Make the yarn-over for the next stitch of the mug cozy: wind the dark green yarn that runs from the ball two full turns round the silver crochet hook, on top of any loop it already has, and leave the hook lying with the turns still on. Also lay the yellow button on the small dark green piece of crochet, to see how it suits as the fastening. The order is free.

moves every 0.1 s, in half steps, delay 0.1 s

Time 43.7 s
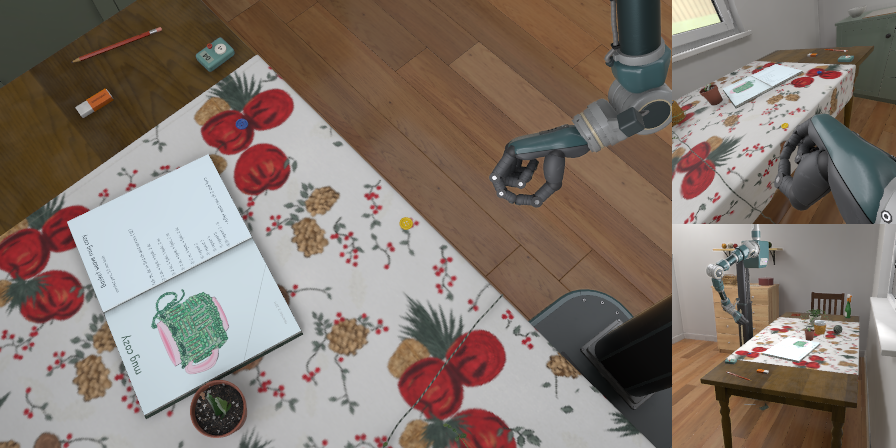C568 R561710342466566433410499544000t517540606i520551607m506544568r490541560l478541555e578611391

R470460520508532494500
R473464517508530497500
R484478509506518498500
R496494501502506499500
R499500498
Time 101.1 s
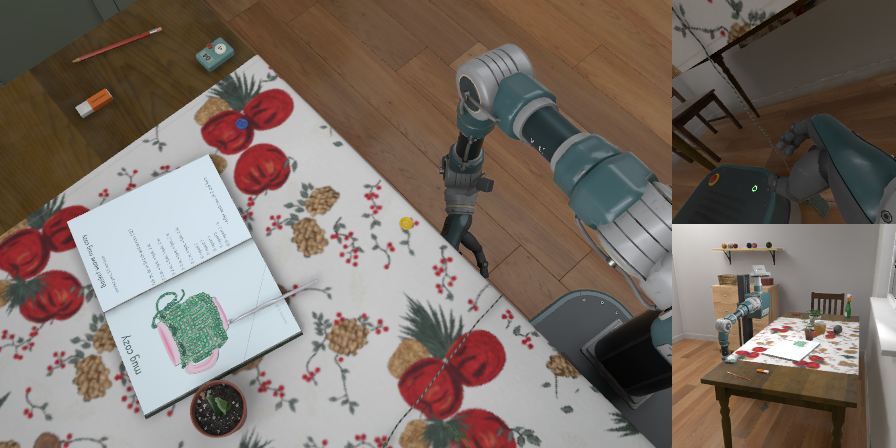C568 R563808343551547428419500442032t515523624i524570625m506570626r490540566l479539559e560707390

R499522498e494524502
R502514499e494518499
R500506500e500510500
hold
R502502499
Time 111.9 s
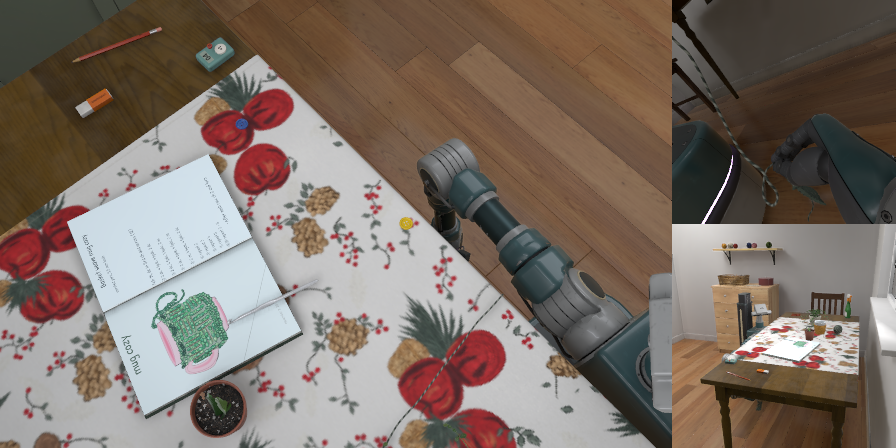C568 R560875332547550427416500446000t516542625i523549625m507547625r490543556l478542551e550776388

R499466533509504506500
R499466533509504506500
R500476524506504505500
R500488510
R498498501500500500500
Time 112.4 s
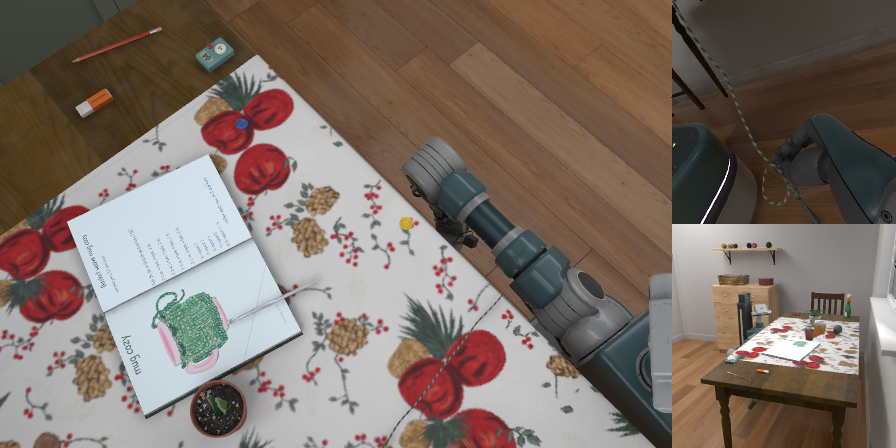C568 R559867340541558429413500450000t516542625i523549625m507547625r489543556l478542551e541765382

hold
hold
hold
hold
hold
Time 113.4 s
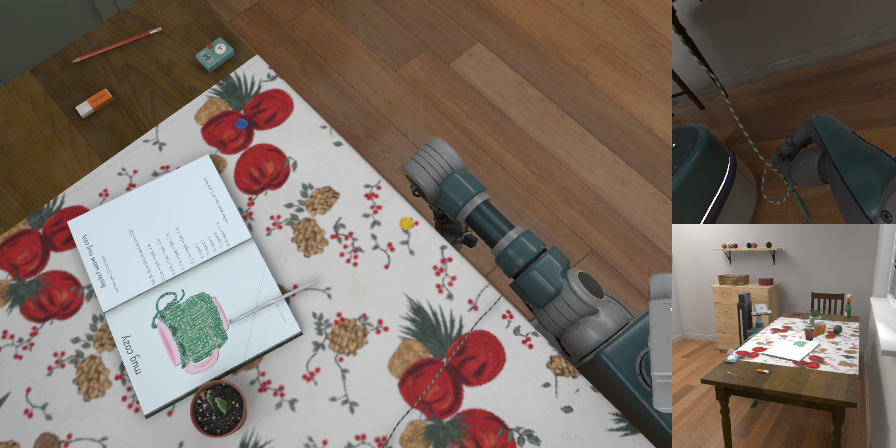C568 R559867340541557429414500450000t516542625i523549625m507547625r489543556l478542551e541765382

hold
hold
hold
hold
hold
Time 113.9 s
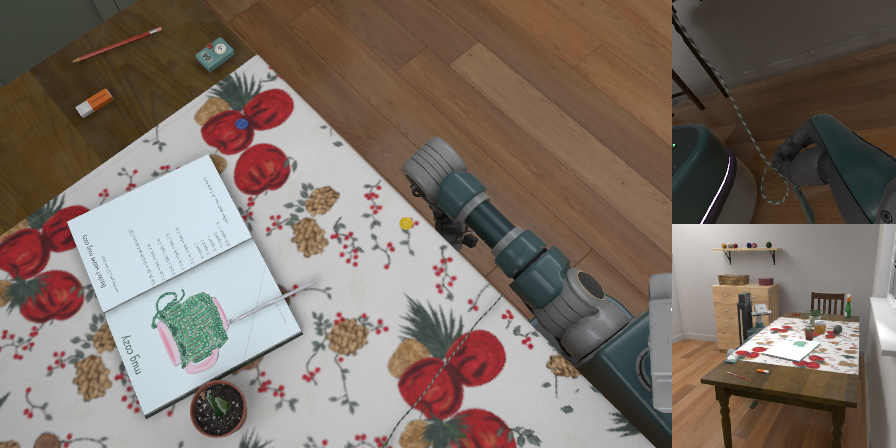C568 R559867340541557429414500450000t516542625i523549625m507547625r489543556l478542551e541765382

hold
hold
hold
hold
hold
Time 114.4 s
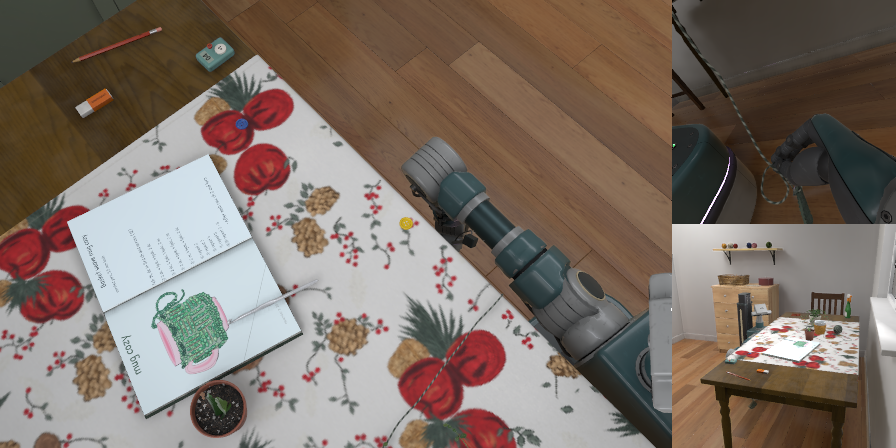C568 R559867340541557429414500450000t516542625i523549625m507547625r489543556l478542551e541765382

hold
hold
hold
hold
hold
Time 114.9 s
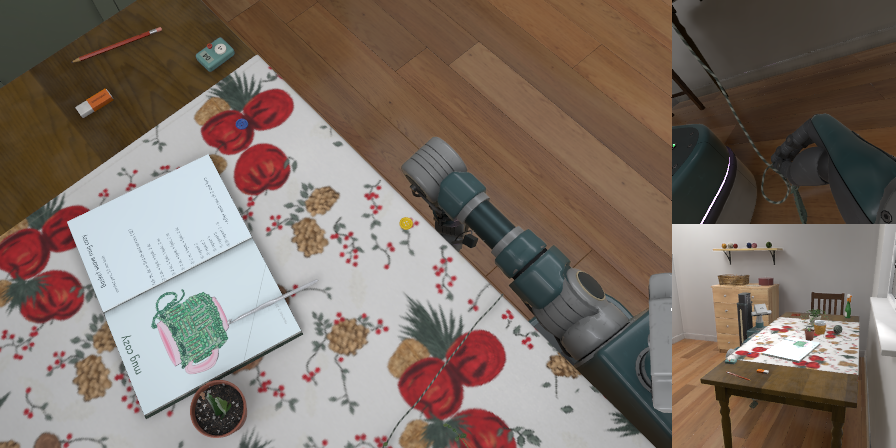C568 R559867340541557429414500450000t516542625i523549625m507547625r489543556l478542551e541765382

hold
hold
hold
hold
hold
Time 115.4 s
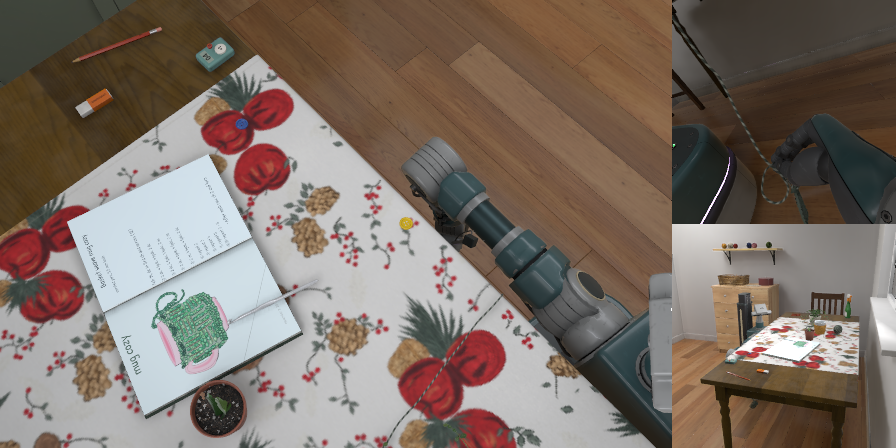C568 R559867340541557429414500450000t516542625i523549625m507547625r489543556l478542551e541765382

hold
R496486518504502502500
R491472539507504503500
R490466547507504503500
R489468545505504504500e488476487
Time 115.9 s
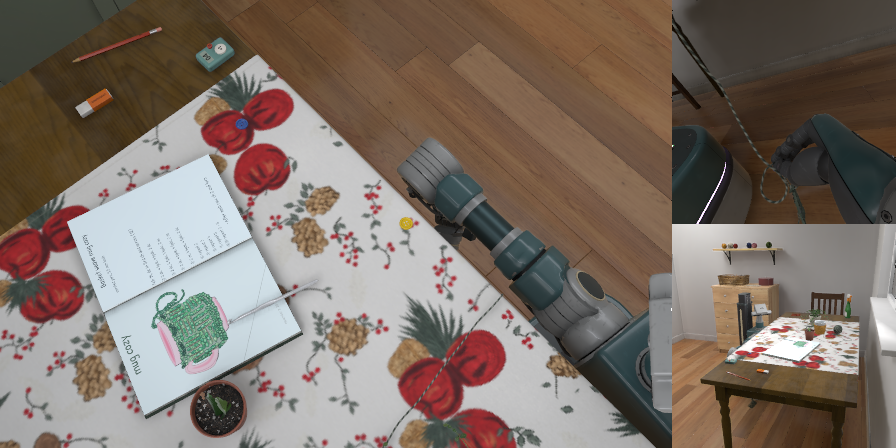C568 R558864345539560430413501451000t516542625i523549625m507547625r489543556l478542551e539762380

R489470545506504505500e494476492
R489470543507504503500e494480492
R494482526504504502500e496488495
R499494508
hold
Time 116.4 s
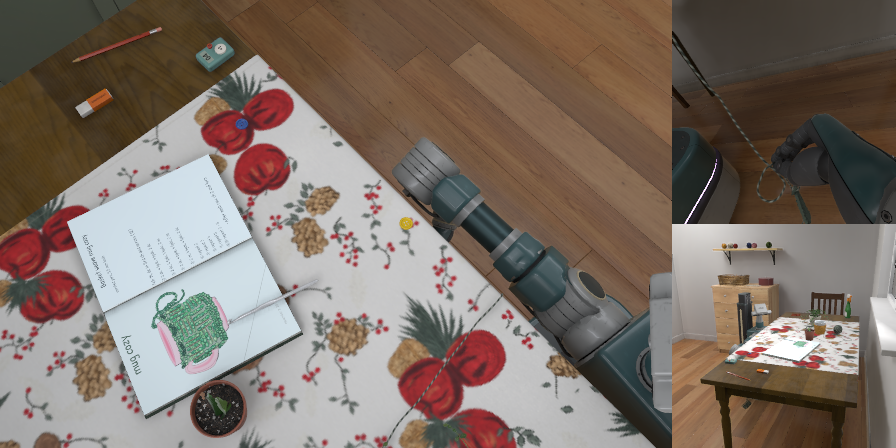C568 R555857355535565432411500454000t516542625i523549625m507547625r489543556l478542551e536756377

hold
hold
hold
hold
R502498499
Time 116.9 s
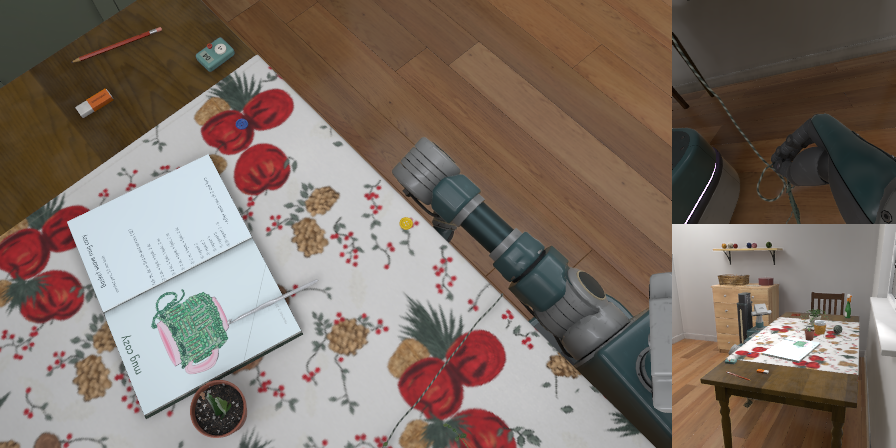C568 R555857355535564432411500455000t516542625i523549625m507547625r489543556l478542551e536756377

hold
hold
hold
hold
R500494500
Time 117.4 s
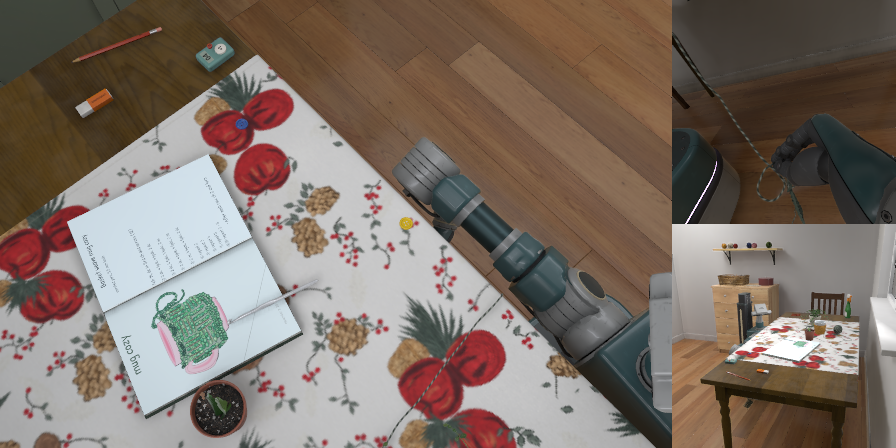C568 R555857355535564432411500455000t516542625i523549625m507547625r489543556l478542551e536756377

R500488500e502490503
R502480499e504482505
R502474499e502476503
R500470500e501472502
R500462500e502464503
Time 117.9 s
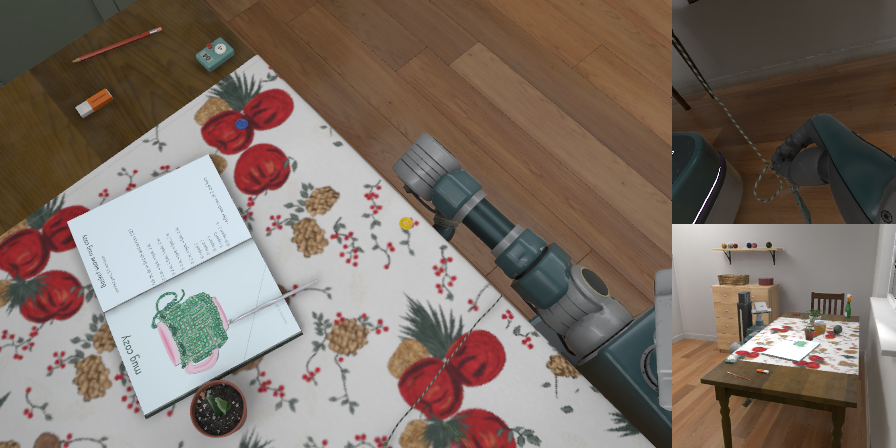C568 R555852355535564432411500455000t516542625i523549625m507547625r489543556l478542551e536752377

R500456500e502458503
R502452499e502454503
R502446499e500450500
R500440500e496446495
R500444500e498450497
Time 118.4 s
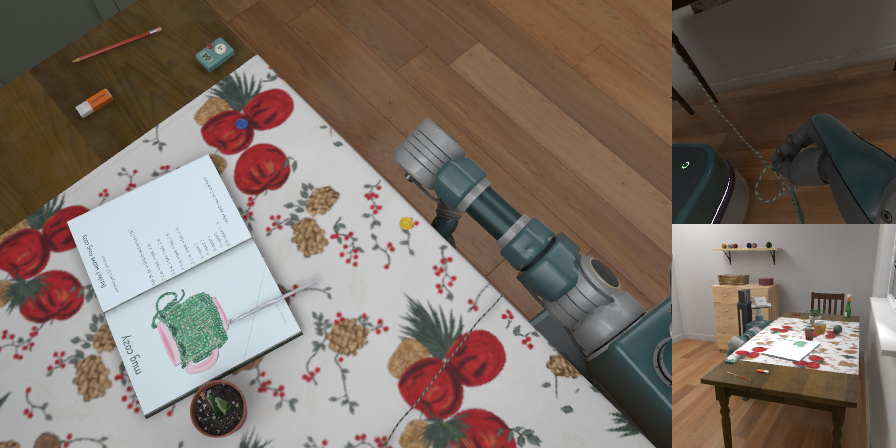C568 R555839355535564432411500455000t516542625i523549625m507547625r489543556l478542551e536740377

R500454500e501456502
R502456499e501458502
R502458499e501460502
R499458498e501460502
R500456500e501458502
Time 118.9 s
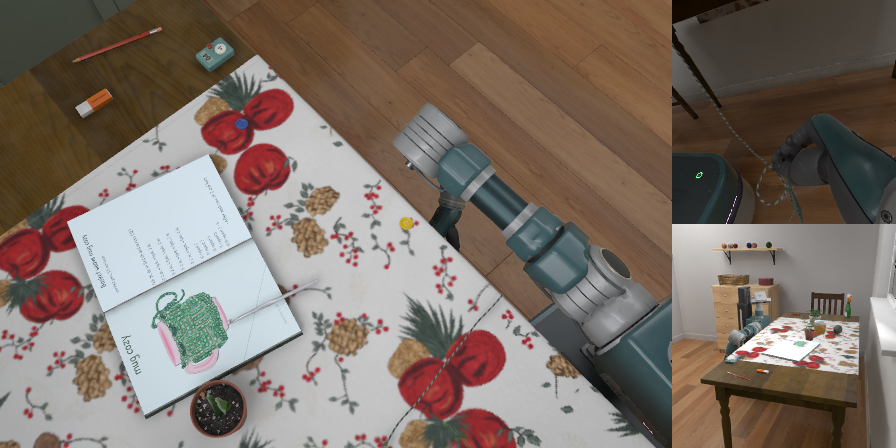C568 R555826355535564432411500455000t516542625i523549625m507547625r489543556l478542551e536728376

R500458500e502460503
R502456499e502458503
R502454499e501456502
R502456499e501458502
R500456500e501458502
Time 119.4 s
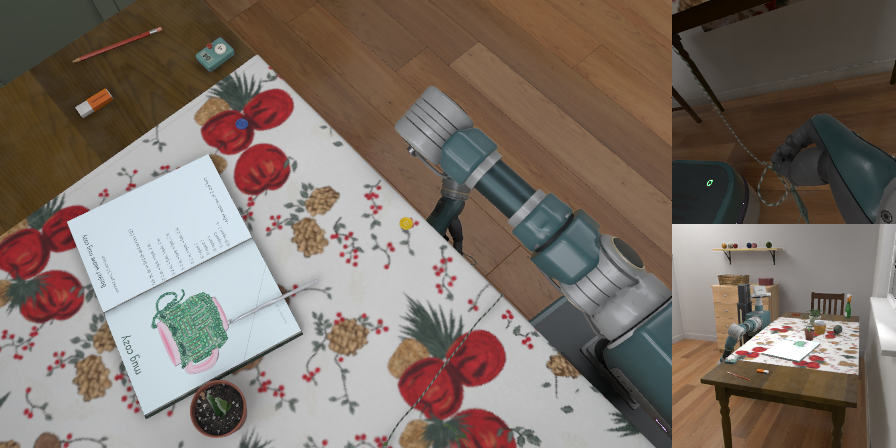C568 R555815355535564432411500455000t516542625i523549625m507547625r489543556l478542551e536716376

R500456500e501458502
R500454500e500458500
R502460499e502462503
R502458499e502460503
R502456499e501458502
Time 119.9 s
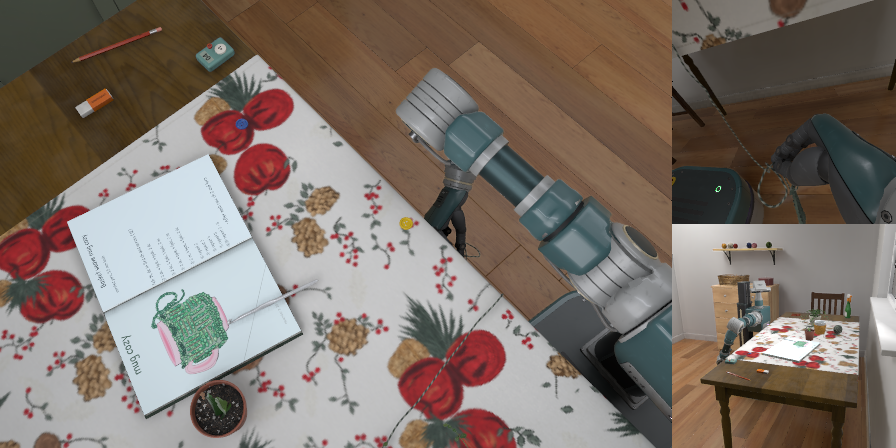C568 R555803355535564432411500455000t516542625i523549625m507547625r489543556l478542551e536704376

R500456500e501458502
R500456500e501458502
R502458499e501460502
R500460497e501462502
R500458497e501460502
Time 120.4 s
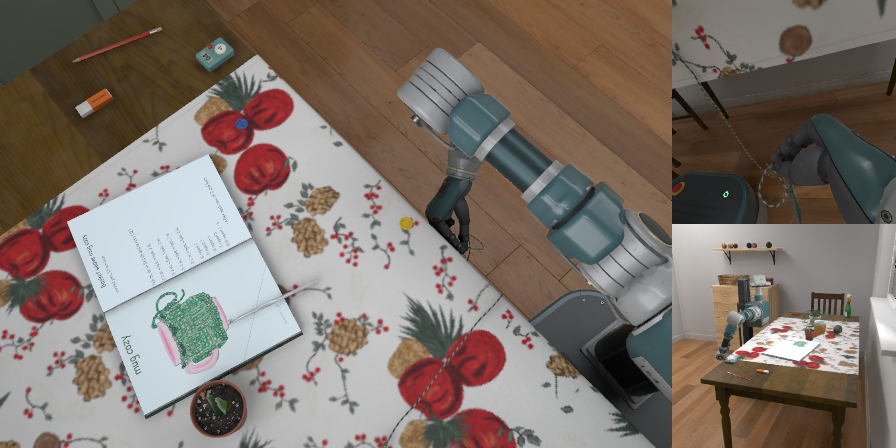C568 R555792355535564432411500455000t516542625i523549625m507547625r489543556l478542551e536693376

R502456499e501458502
R502456499e501458502
R502456499e501460502
R500458500e501460502
R500460500e502462503
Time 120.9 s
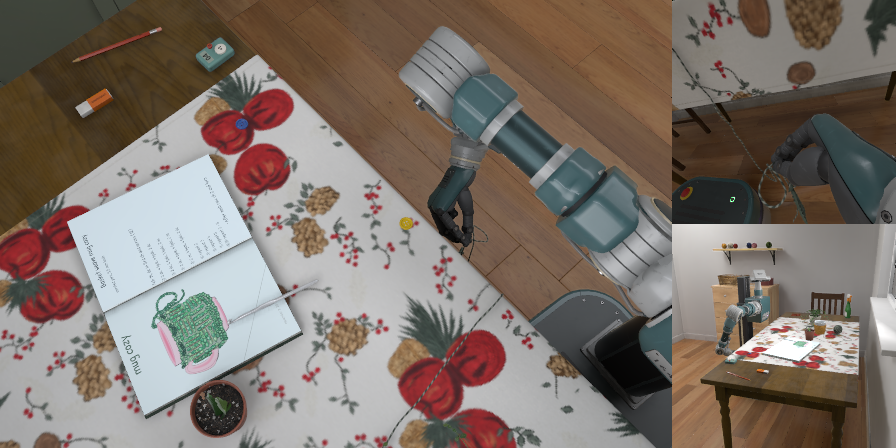C568 R555780355535564432411500455000t516542625i523549625m507547625r489543556l478542551e536681376

R502456499e501460502
R502456499e501458502
R502456499e501458502
R502458499e502460503
R502456499e501460502
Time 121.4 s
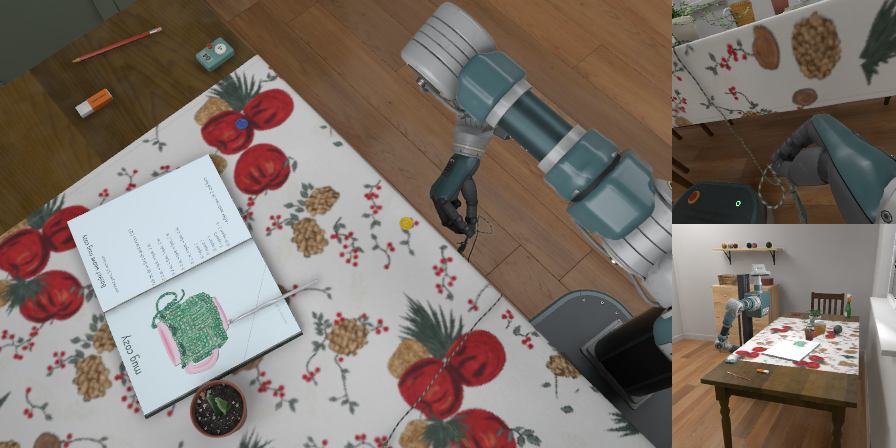C568 R555769355535564432411500455000t516542625i523549625m507547625r489543556l478542551e536670376

R500458500e501460502
R500462500e504464505
R502468499e507468510
R502476499e505474506
R502482499e501482502
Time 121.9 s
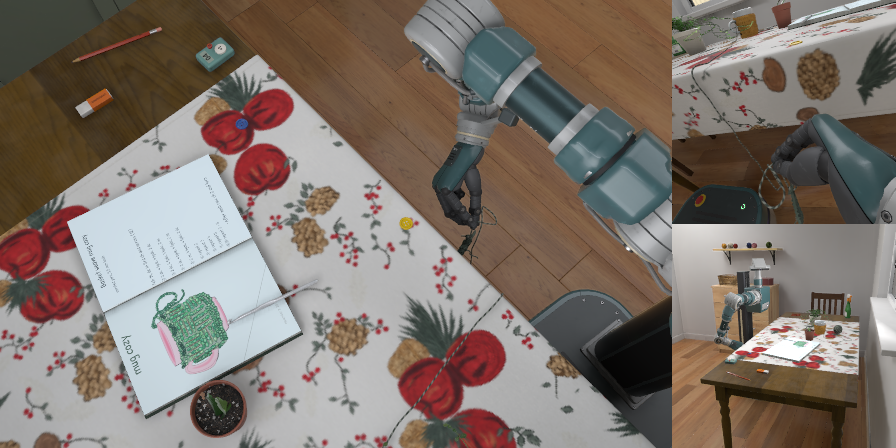C568 R555759355535564432411500454000t516542625i523549625m507547625r489543556l478542551e536659377

R502488499e500492500
Re500496500
hold
hold
hold
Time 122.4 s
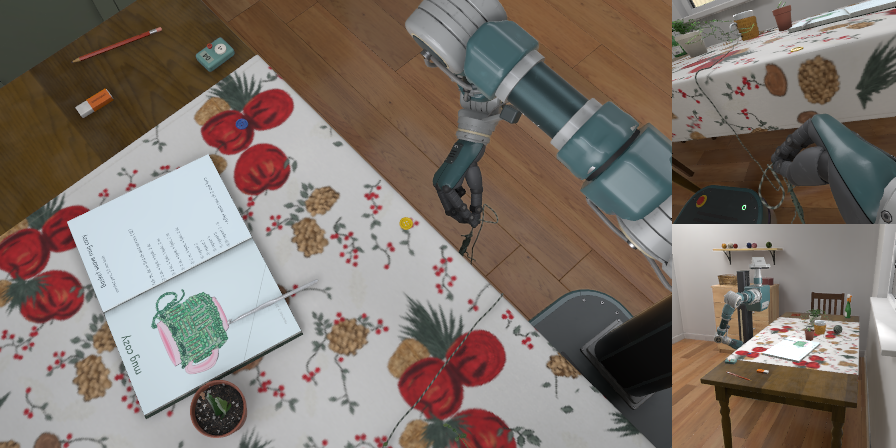C568 R555757355535564432411500455000t516542625i523549625m507547625r489543556l478542551e537657377

R502494499
R502488499e501490502
R499480498e502480503
R499472498e502472503
R502464499e502466503
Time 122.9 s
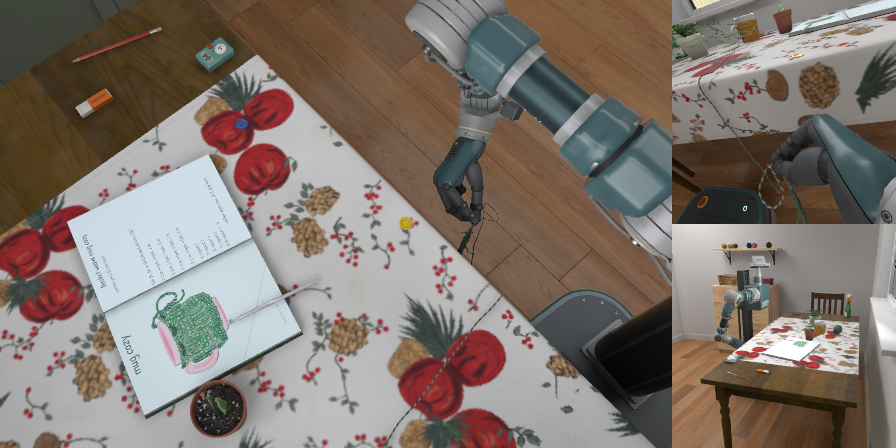C568 R555754355535564432411500454000t516542625i523549625m507547625r489543556l478542551e536654377

R502456499e501460502
R502450499e500454500
R502444499e498450497
R502444499e498450497
R502448499e499452498
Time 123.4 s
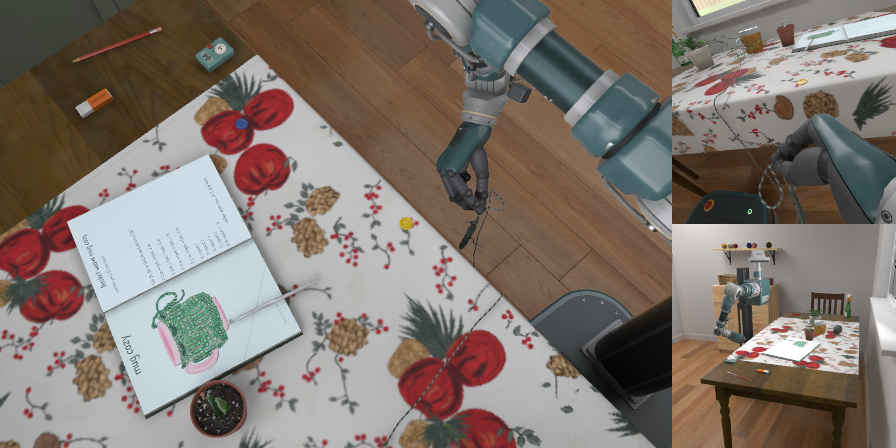C568 R555741355535564432411500455000t516542625i523549625m507547625r489543556l478542551e536642377

R502454499e501456502
R502456499e502458503
R502456499e502458503
R502454499e501456502
R500454497e501456502
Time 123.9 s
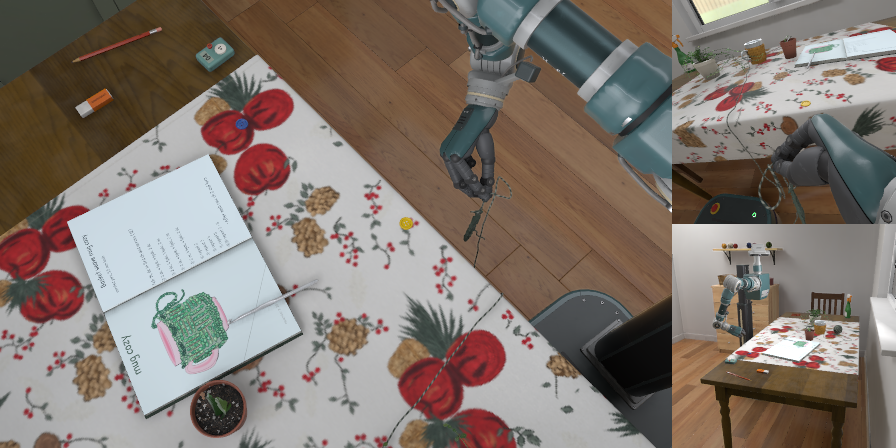C568 R555729355535564432411500455000t516542625i523549625m507547625r489543556l478542551e536630376

R500454497e501456502
R502454499e501456502
R502452499e500456500
R502456499e501458502
R502456499e501458502
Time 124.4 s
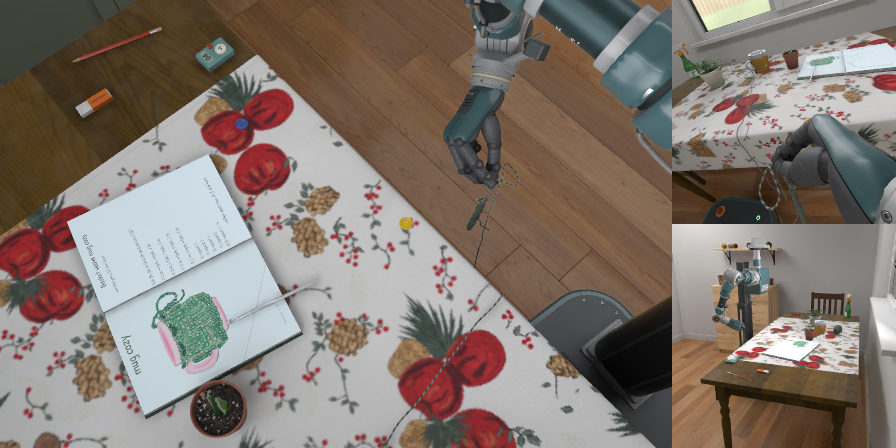C568 R555716355535564432411500455000t516542625i523549625m507547625r489543556l478542551e536617376

R502458499e502460503
R502458499e502460503
R502456499e502460503
R502452499e500456500
R500454497e500458500
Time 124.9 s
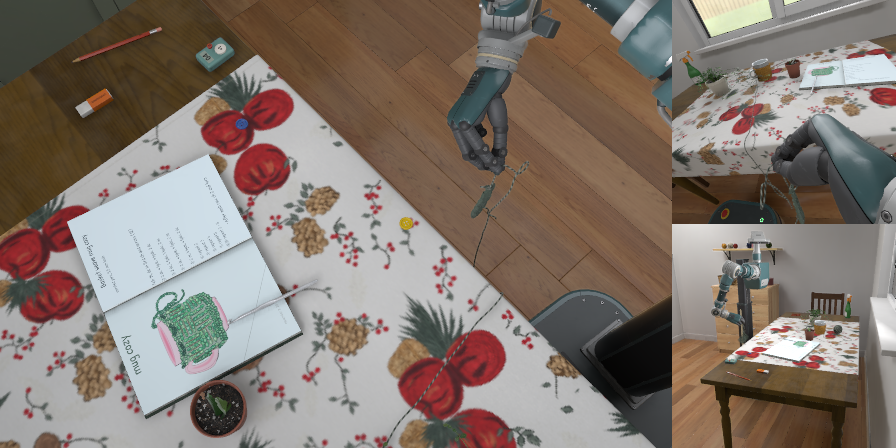C568 R555705355535564432411500455000t516542625i523549625m507547625r489543556l478542551e536606376

R500458497e501460502
R502458499e502460503
R502456499e502458503
R502456499e502458503
R502454499e501458502
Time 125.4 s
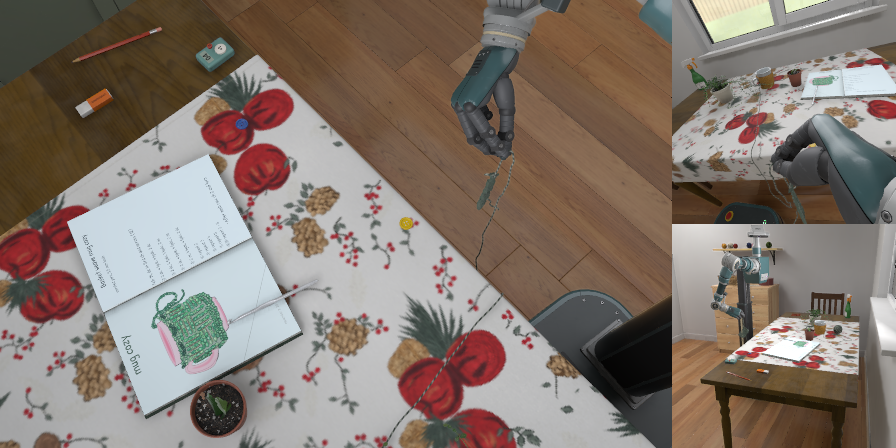C568 R555693355535564432411500455000t516542625i523549625m507547625r489543556l478542551e536594376

R502456499e501458502
R502462499e504462505
R502470499e507468510
R502478499e504476505
R502486499e501490502
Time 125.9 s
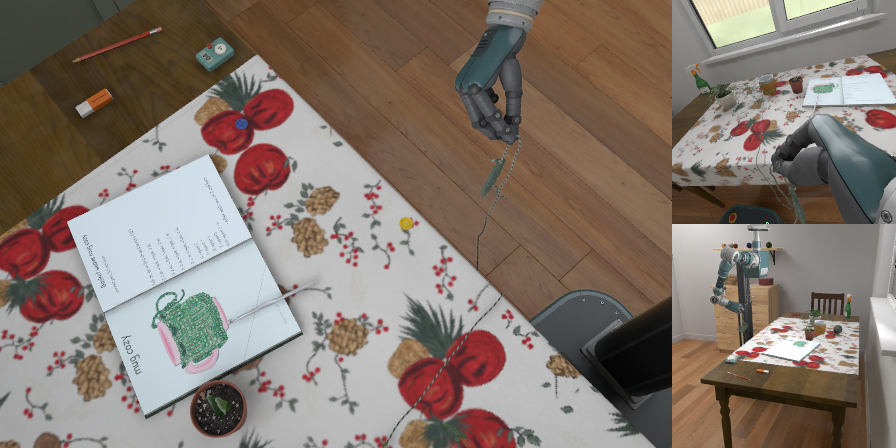C568 R555683355535564432411500454000t516542625i523549625m507547625r489543556l478542551e536583377

Re500498500
hold
hold
hold
hold
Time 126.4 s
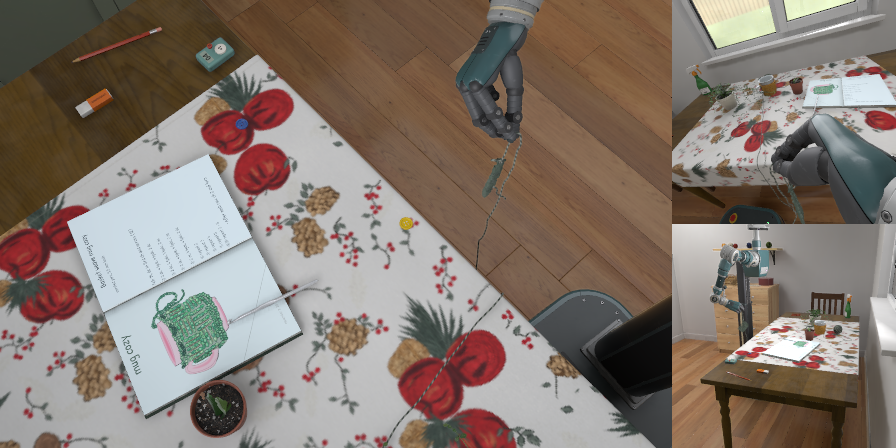C568 R555682355535564432411500455000t516542625i523549625m507547625r489543556l478542551e536582377

hold
hold
hold
hold
hold
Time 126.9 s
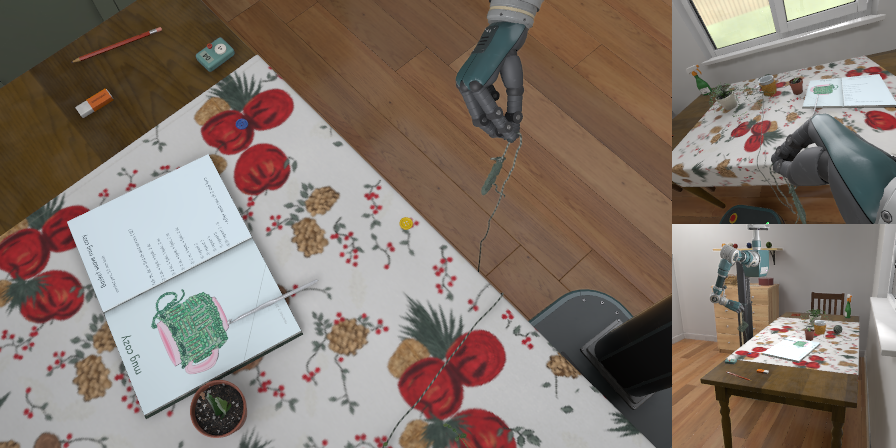C568 R555682355535564432411500455000t516542625i523549625m507547625r489543556l478542551e536582377

hold
hold
hold
hold
hold
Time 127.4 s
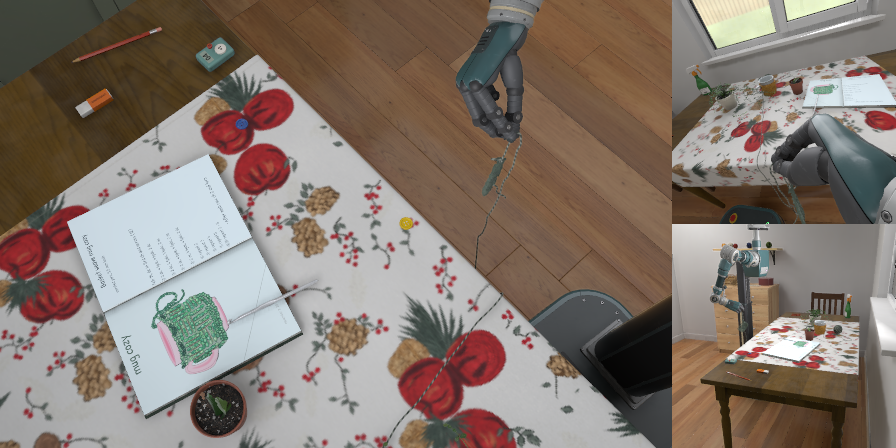C568 R555682355535564432411500455000t516542625i523549625m507547625r489543556l478542551e536582377

hold
hold
hold
hold
hold
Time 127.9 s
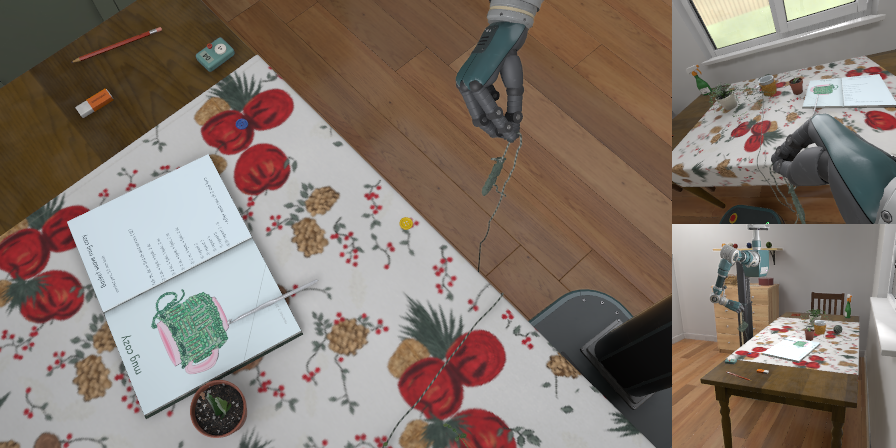C568 R555682355535564432411500455000t516542625i523549625m507547625r489543556l478542551e536582377

hold
hold
hold
hold
hold
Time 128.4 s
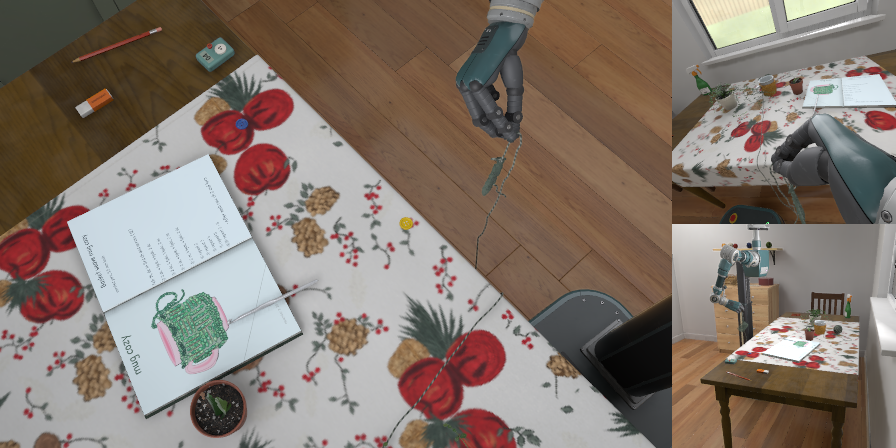C568 R555682355535564432411500455000t516542625i523549625m507547625r489543556l478542551e536581377

hold
hold
hold
hold
hold
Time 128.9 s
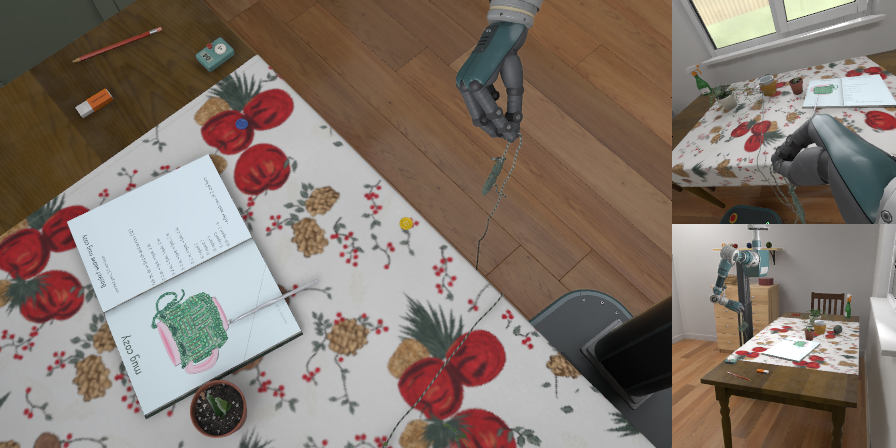C568 R555682355535564432411500455000t516542625i523549625m507547625r489543556l478542551e536581377

hold
hold
hold
hold
hold
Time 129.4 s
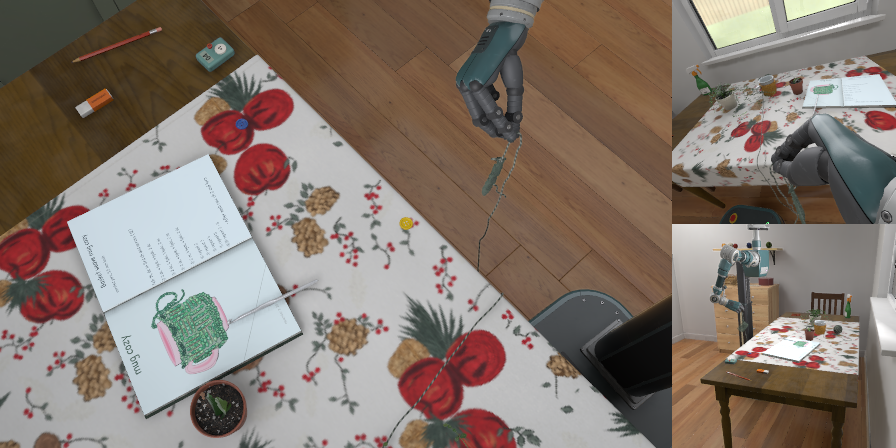C568 R555682355535564432411500455000t516542625i523549625m507547625r489543556l478542551e536581377

hold
hold
hold
hold
hold
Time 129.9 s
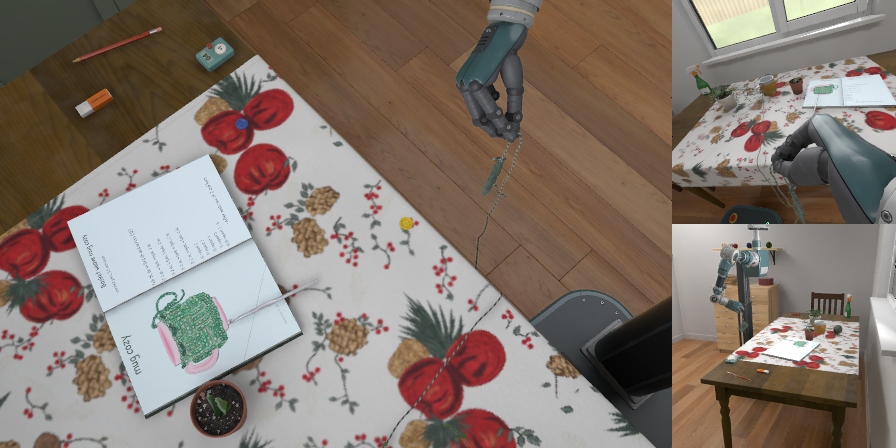C568 R555682355535564432411500455000t516542625i523549625m507547625r489543556l478542551e536581377

hold
hold
hold
hold
hold
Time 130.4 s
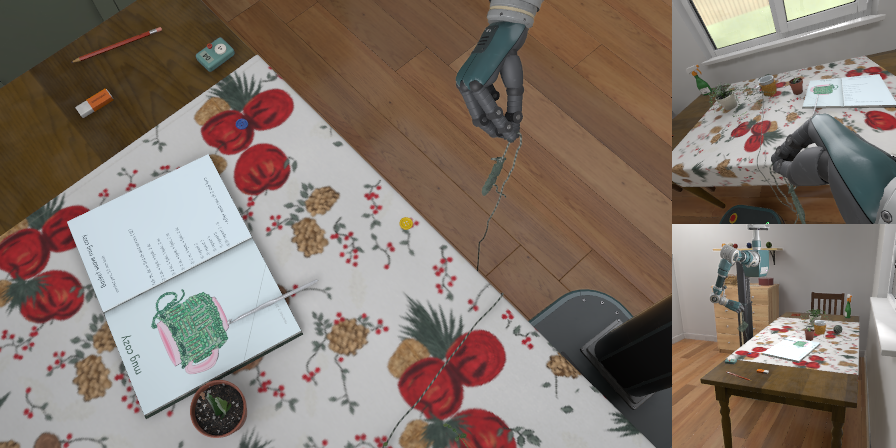C568 R555682355535564432411500455000t516542625i523549625m507547625r489543556l478542551e536581377

hold
hold
hold
hold
hold
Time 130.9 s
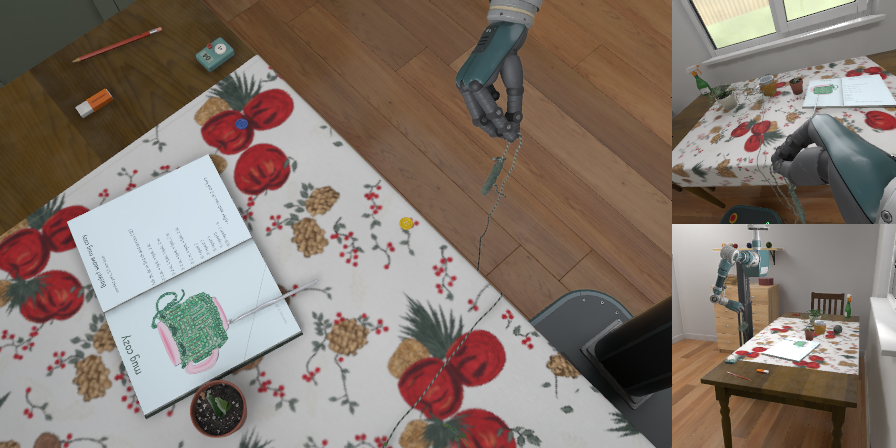C568 R555682355535564432411500455000t516542625i523549625m507547625r489543556l478542551e536581377

hold
hold
hold
hold
hold
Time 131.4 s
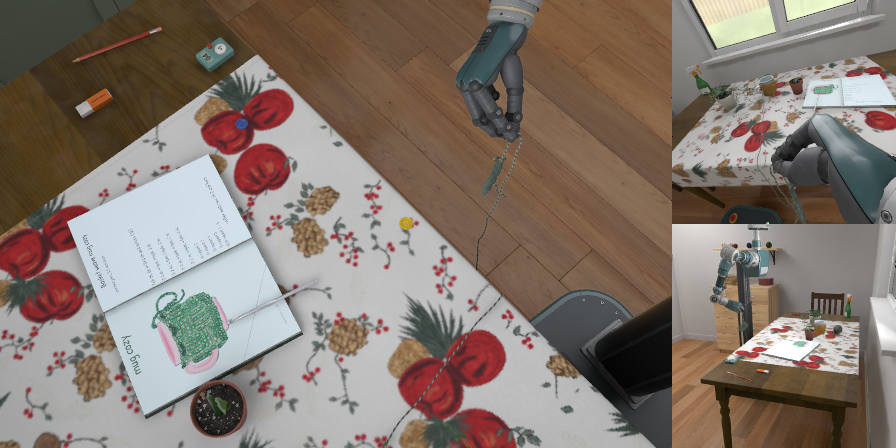C568 R555682355535564432411500455000t516542625i523549625m507547625r489543556l478542551e536581377

hold
hold
R493484466499500498500
R485470435
R481462420499502498500
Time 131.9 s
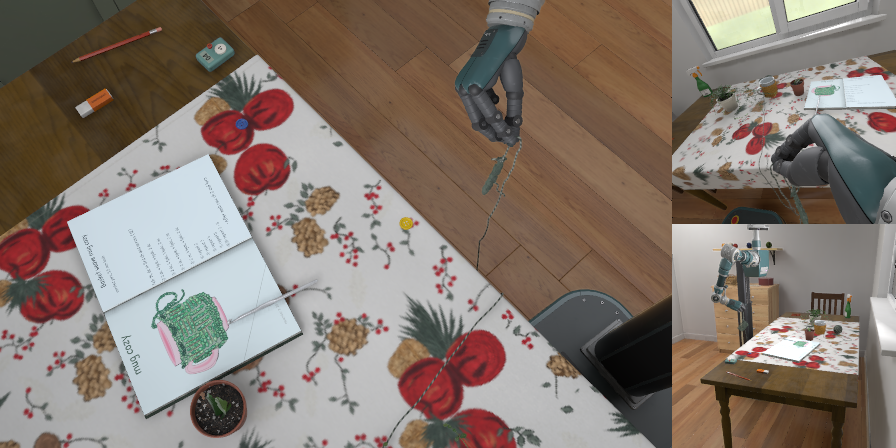C568 R554680351535564431411500455000t516542625i523549625m507547625r489543556l478542551e536580376

R483462419
R482462421497502500500
R481464423
R478464425497502500500
R474464427
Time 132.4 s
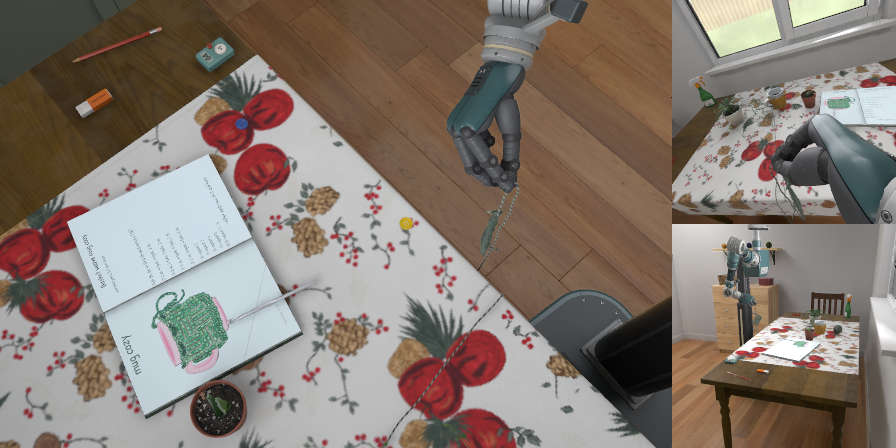C568 R548671329534563430410500456000t516542625i523549625m507547625r489543556l478542551e531568367

R468466429496502498500
R462466431e496466468
R456468433497502500500e495466466
R450468435497502500500e499468471
R450470438496502498500e501470477
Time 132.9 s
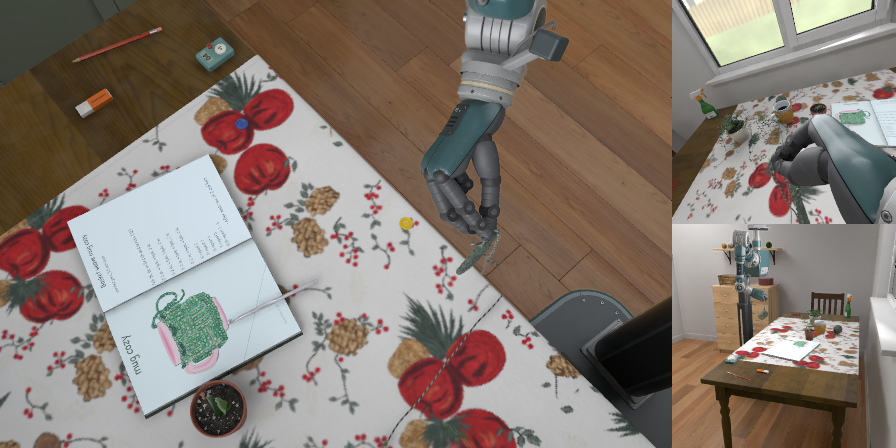C568 R538662311534560428409501458000t516542625i523549625m507547625r489543556l478542551e530558359

R451470439e504474478
R450470438497502500500e504474478
R450468438497502500500e502478479
R451468439497504500500e502480479
R452464441497504500500e509482496
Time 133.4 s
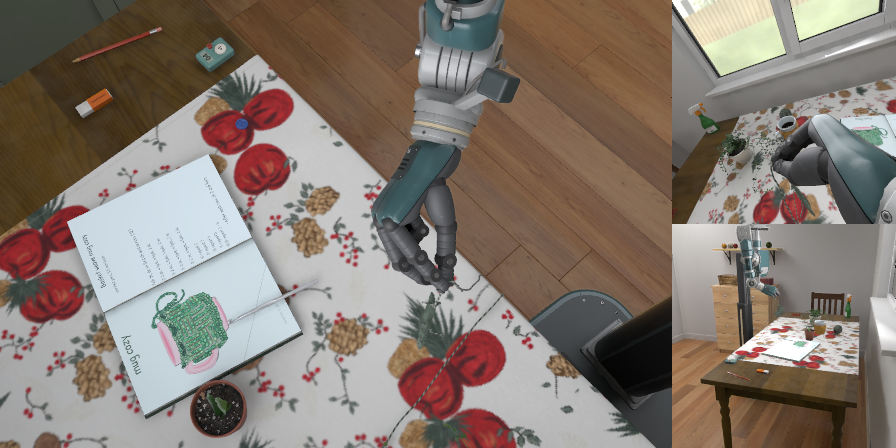C568 R523654294534557426409501459000t516542625i523549625m507547625r489543556l478542551e531550352

R454458444497502500500e517484510
R455452449496502501500e521486519
R457446455494502499500e523484518
R461440459496502498500e527484520
R462434461497502500500e526482516
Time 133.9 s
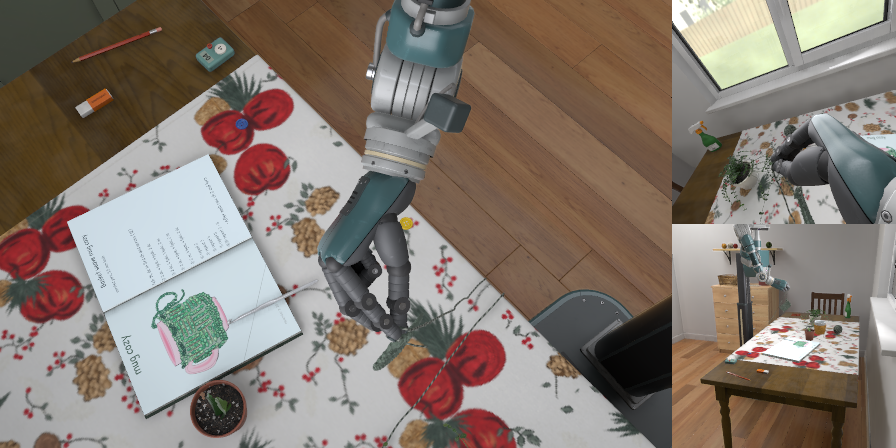C568 R510642279534554423408501460000t516543625i524550625m507547624r489543556l478542551e535545354

R462432461494504499500e523486515
R465432461e518488511
R463432463494502499500e515492511
R463430463494502499500e511492505
R463432463494502499500e508492501
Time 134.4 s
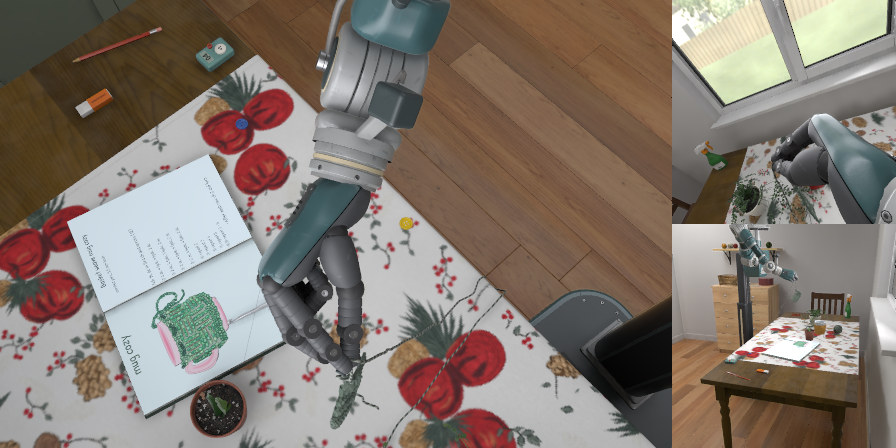C568 R499624269533550420408500462000t516543625i524550625m507547624r489543556l478542551e541540357

R463432463494502499500e505492496
R465438466496502498500e502498499
R479460478497502500500e500502503
R495484494e498504504
Re500504503
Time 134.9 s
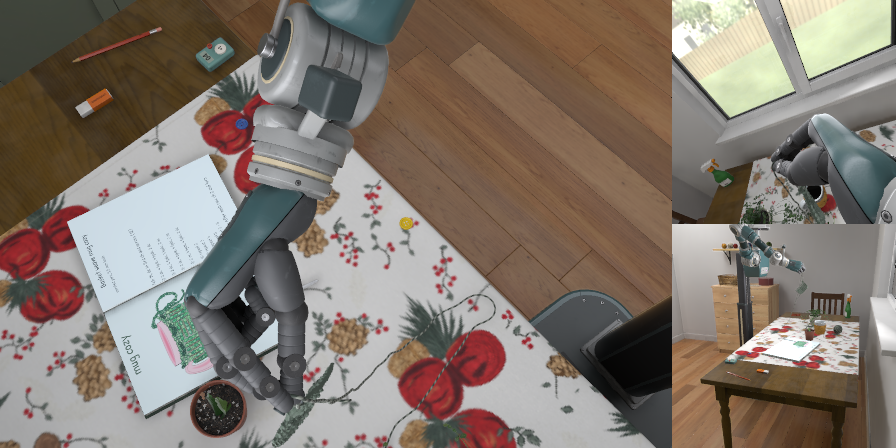C568 R491610261533547418407500463000t516543625i524550625m507547624r489543556l478542551e543539357

hold
hold
hold
hold
hold
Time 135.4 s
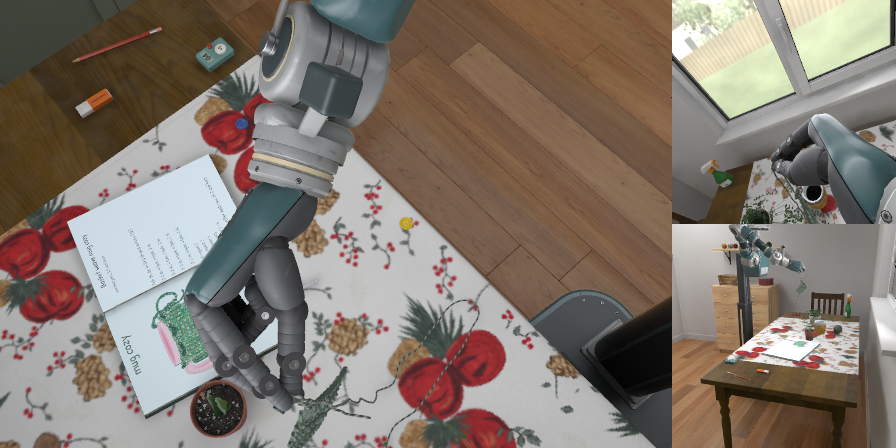C568 R491610261533547418407500463000t516543625i524550625m507547624r489543556l478542551e543539357

R506498498
hold
hold
hold
hold
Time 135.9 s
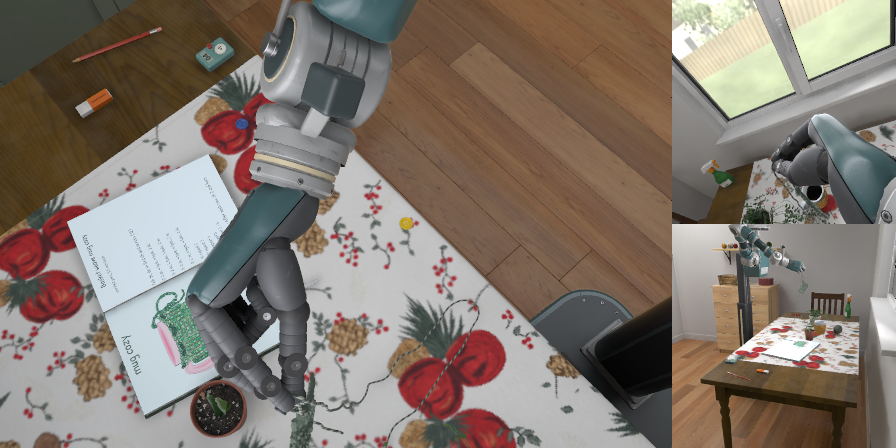C568 R491610261533547418407500463000t516543625i524550625m507547624r489543556l478542551e543539357

hold
hold
hold
hold
hold
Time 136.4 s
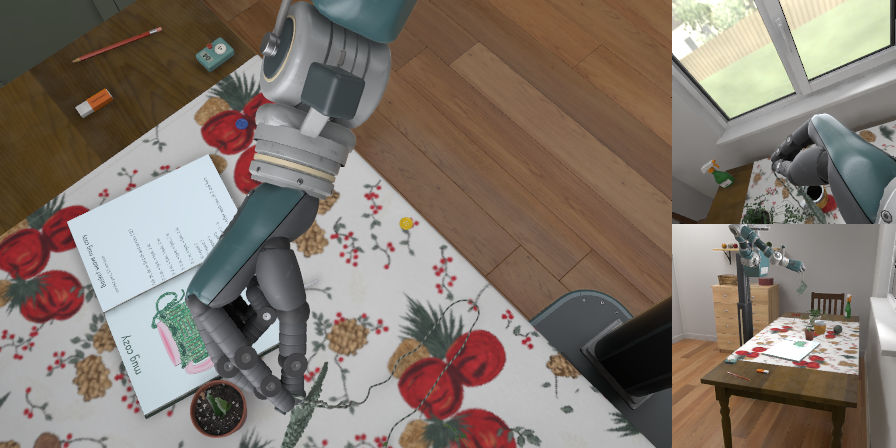C568 R491610261533547418407500463000t516543625i524550625m507547624r489543556l478542551e543539357

hold
hold
hold
hold
hold
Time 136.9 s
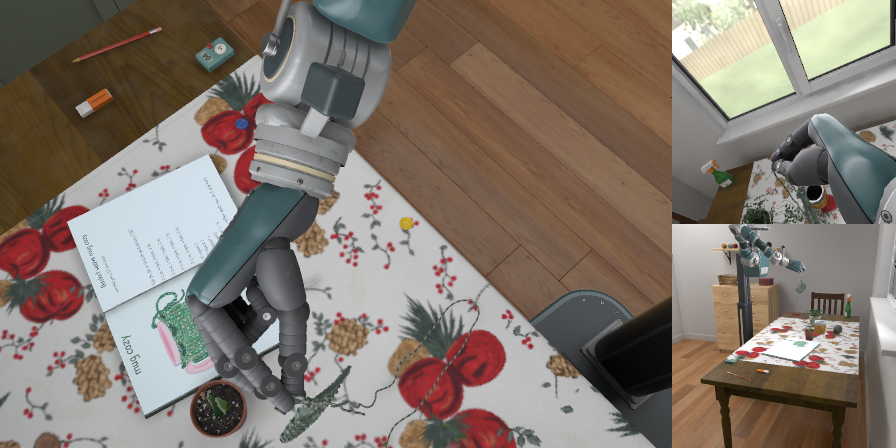C568 R491610261533547418407500463000t516543625i524550625m507547624r489543556l478542551e543539357

hold
hold
hold
hold
hold
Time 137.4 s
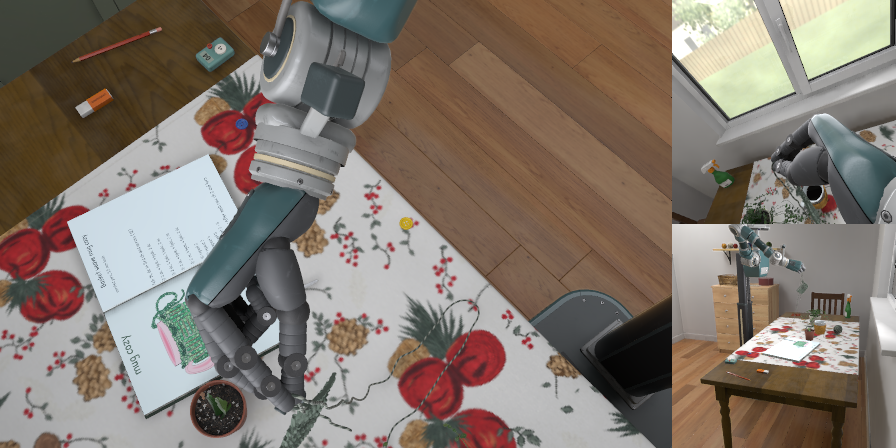C568 R491610261533547418407500463000t516543625i524550625m507547624r489543556l478542551e543539357

hold
hold
hold
hold
hold
